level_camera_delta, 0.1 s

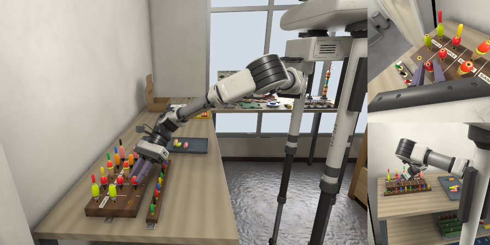R -163 382 585, -47 62 -63, -80 1 60, 22. Base. Camera 457, -1 32 95, 100 2 0

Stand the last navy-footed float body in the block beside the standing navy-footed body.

R500500500500500500514 B500500500
